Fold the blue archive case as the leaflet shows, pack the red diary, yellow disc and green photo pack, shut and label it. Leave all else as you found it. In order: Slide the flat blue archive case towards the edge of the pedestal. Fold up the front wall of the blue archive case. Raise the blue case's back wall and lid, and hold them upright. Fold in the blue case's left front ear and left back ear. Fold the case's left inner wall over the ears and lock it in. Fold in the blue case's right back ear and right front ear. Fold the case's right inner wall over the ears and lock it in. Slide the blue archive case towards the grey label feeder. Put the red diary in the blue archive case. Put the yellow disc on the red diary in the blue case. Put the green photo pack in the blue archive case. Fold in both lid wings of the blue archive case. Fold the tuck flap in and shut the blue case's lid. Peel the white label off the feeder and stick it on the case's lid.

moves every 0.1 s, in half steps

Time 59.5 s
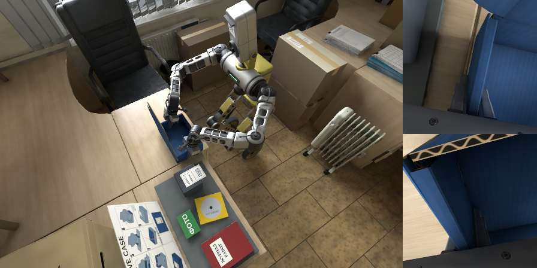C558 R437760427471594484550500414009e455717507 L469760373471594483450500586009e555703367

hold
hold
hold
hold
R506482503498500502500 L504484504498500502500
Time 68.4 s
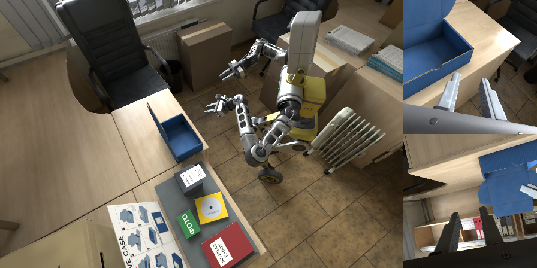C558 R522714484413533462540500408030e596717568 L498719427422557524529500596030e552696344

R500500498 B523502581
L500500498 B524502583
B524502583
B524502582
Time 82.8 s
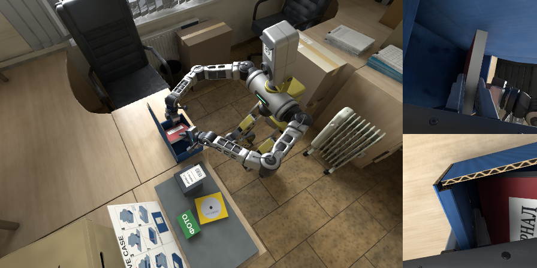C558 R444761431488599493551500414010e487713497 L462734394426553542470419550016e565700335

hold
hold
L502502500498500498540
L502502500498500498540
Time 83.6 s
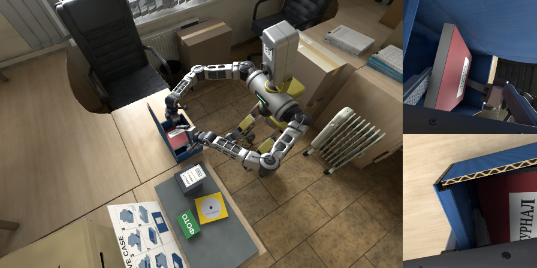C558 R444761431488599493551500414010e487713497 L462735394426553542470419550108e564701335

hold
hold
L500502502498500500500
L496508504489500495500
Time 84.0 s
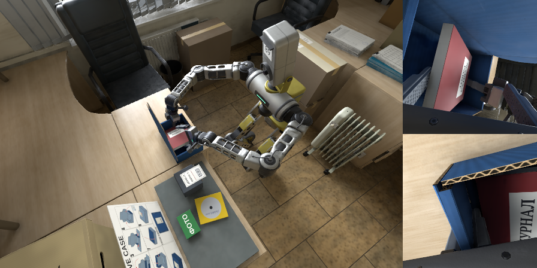C558 R444761431488599493551500414010e487713497 L462735394426553541470419551110e564700335

L495516509479500488500
L495524509472500482500
L498528504468500481500
L500532502466500481500
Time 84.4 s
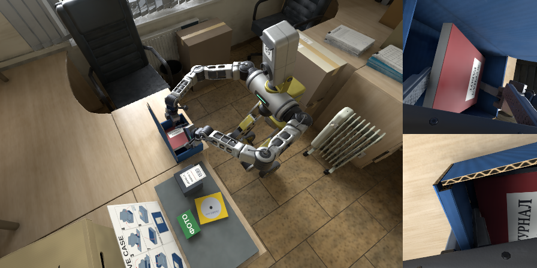C558 R444761431488599493551500414010e487713497 L461740395433568530462434565110e559696341

L500532500466500481500
L500532498468500479500
L502534498468500479500e469480551
L502538498466500481500
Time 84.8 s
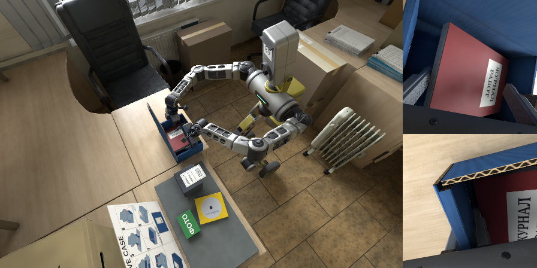C558 R444761431488599493551500414010e487713497 L461747395445583511454459578110e552692351

L502540498466500481500
L502540498470500483500
L502534498474500484500
L506512495477500486500
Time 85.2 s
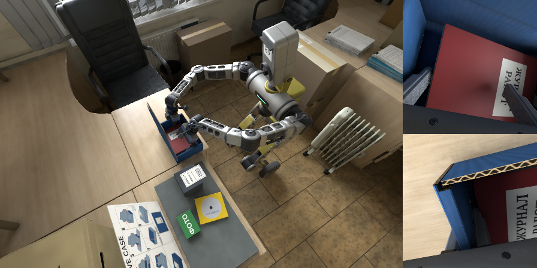C558 R444761431488599493551500414010e487713497 L461755394456590492450484585110e546692362

L512488495479500488500
L520452500
L527422510e515446493
L534404515504500504500e526436480
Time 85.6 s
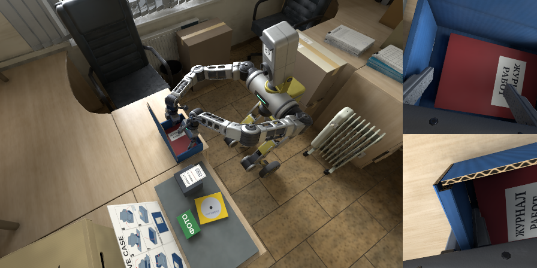C558 R444761431488599493551500414010e487713497 L465746395461590483449494586110e546685365

L536406517509500505500e530444473
L525442510
L508480503
hold
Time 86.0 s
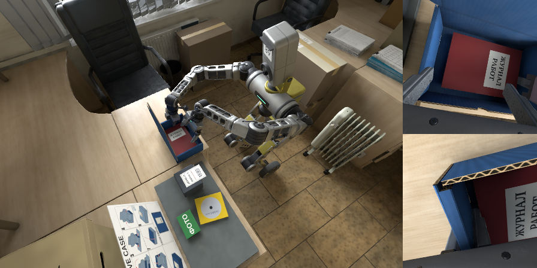C558 R444761431488599493551500414010e487713497 L471733397459590486450490586110e551678361

hold
hold
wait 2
L498502500
hold
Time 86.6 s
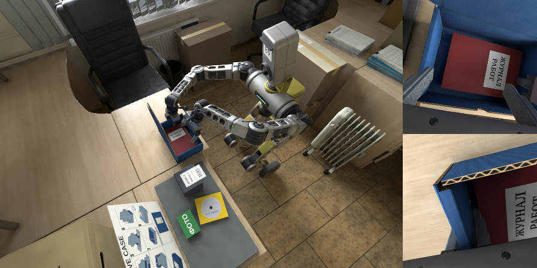C558 R444761431488599493551500414010e487713497 L470733397459590486450490586110e550678361

hold
hold
R498500500500500500514 L514502457500500500460
R500496502 L528502415500502498460
R511478505498500504500 L532496391498504496466e549494425
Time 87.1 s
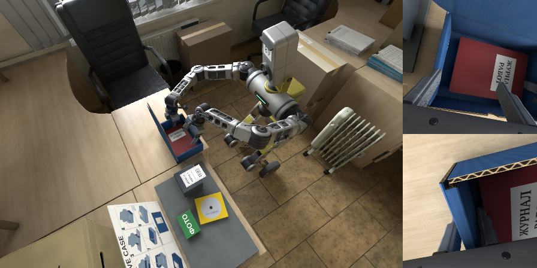C558 R444761431488599493551500414023e487713497 L473734388459590486450490586071e554678354

R519454510495500509500 L526488389493508495500e548492437
R521440514493500511500 L521478382491510495500e547496443
R523438514493500511500 L516476372491510493500e546498452
R526430516493500511500 L516474366489510493500
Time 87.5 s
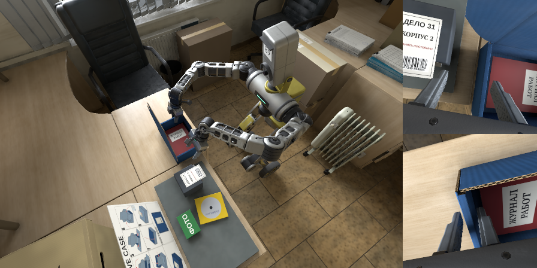C558 R448749433481597489551500414024e487710504 L478730362462591484456497590067e564677341

R526426518491504509500 L520476364489510493500
R520446516483524494500 L526488363492506497500
R514474517474546476500 L532504365e548516457
R512486525467560465500e516502545 L536520370498496502500e550522457
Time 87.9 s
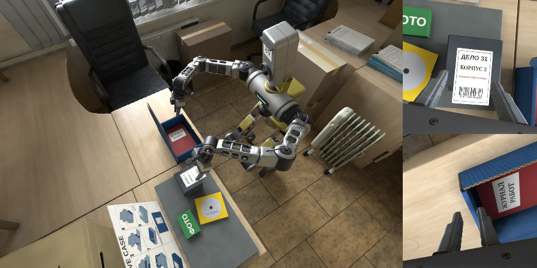C558 R453738437482596480535487407024e489707511 L483727333464591481460503592067e574680332

R513484535462568459500 L539532382500494504500e550528459
R516478543458576456500 L540548394500492504500e547530466
R518478547458580454500 L535558404502492504500e542534472
R519476550457582452500 L528560413502494504500e530534479
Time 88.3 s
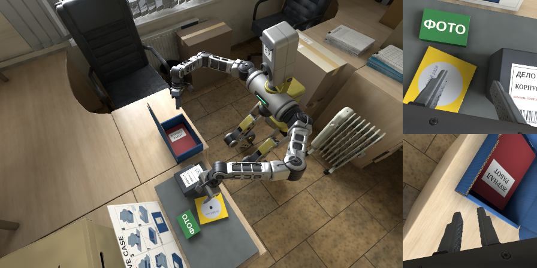C558 R456734446494590457474457413024e496708526 L491737309462590480455501589067e584686324

R517474553457582450500 L523560422
R515474553459576452500 L512538453
R513474551464570453500 L503512484
R511476553466564457500
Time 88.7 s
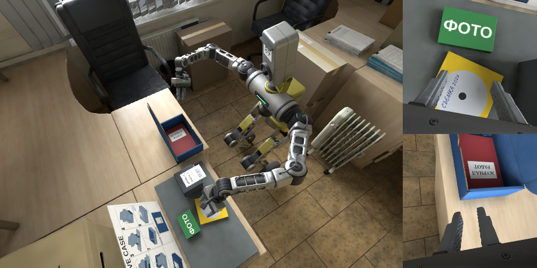C558 R460728457493575435419457459024e511706544 L494745298461590480454500589067e586691322

R509480551471556465500 L500500502
R505488532482532480500
R501498510493510493500
hold
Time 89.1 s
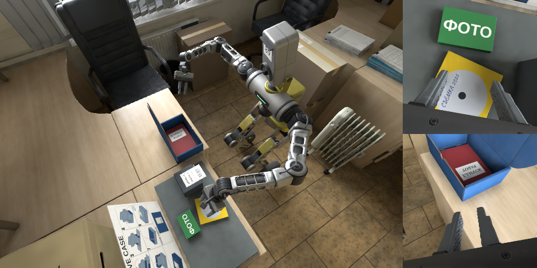C558 R461725464486567427406468488024e521701551 L494745299461590480454500589067e586691322

hold
hold
hold
L502536500
L502568500500502502500
